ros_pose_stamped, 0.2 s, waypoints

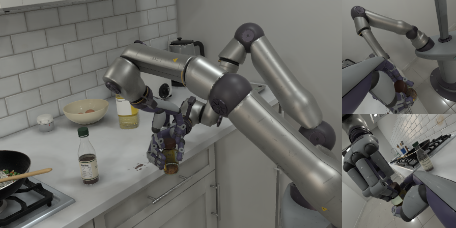R 450 -58 993, -29 90 -31, 95 31 0, 31, tips 15 27 136, 24 74 137, 5 76 137, -14 79 133. L 450 -64 1041, -3 -2 -100, 65 76 -3, 31, tips 12 -26 136, 24 -72 138, 6 -75 138, -11 -28 71. Camera 286 935 1505, 14 -92 -35, -99 -13 -7
right_pose: {position: {x: 0.4504, y: -0.0575, z: 0.9930}, orientation: {x: -0.477, y: -0.655, z: -0.345, w: 0.474}}
right_gripper: {position: 0.0311}
right_thumb: {thumb_x: 0.0147, thumb_y: 0.0272, thumb_z: 0.1360}
right_index: {index_x: 0.0245, index_y: 0.0736, index_z: 0.1370}
right_middle: {middle_x: 0.0055, middle_y: 0.0761, middle_z: 0.1368}
right_ring: {ring_x: -0.0143, ring_y: 0.0789, ring_z: 0.1335}
left_pose: {position: {x: 0.4498, y: -0.0645, z: 1.0411}, orientation: {x: -0.349, y: -0.937, z: 0.014, w: 0.010}}
left_gripper: {position: 0.0309}
left_thumb: {thumb_x: 0.0115, thumb_y: -0.0263, thumb_z: 0.1363}
left_index: {index_x: 0.0244, index_y: -0.0723, index_z: 0.1375}
left_middle: {middle_x: 0.0055, middle_y: -0.0751, middle_z: 0.1380}
left_ring: {ring_x: -0.0110, ring_y: -0.0280, ring_z: 0.0706}

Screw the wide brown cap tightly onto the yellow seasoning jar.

right_pose: {position: {x: 0.4506, y: -0.0601, z: 0.9928}, orientation: {x: -0.473, y: -0.656, z: -0.342, w: 0.478}}
right_gripper: {position: 0.0162}
right_thumb: {thumb_x: 0.0131, thumb_y: 0.0551, thumb_z: 0.1266}
right_index: {index_x: 0.0237, index_y: 0.0604, index_z: 0.1334}
right_middle: {middle_x: 0.0055, middle_y: 0.0668, middle_z: 0.1329}
right_ring: {ring_x: -0.0140, ring_y: 0.0716, ring_z: 0.1319}
left_pose: {position: {x: 0.4503, y: -0.0615, z: 1.0412}, orientation: {x: -0.355, y: -0.935, z: 0.008, w: 0.010}}
left_gripper: {position: 0.0169}
left_thumb: {thumb_x: 0.0105, thumb_y: -0.0343, thumb_z: 0.1343}
left_index: {index_x: 0.0244, index_y: -0.0683, index_z: 0.1365}
left_middle: {middle_x: 0.0055, middle_y: -0.0692, middle_z: 0.1360}
left_ring: {ring_x: -0.0109, ring_y: -0.0281, ring_z: 0.0702}
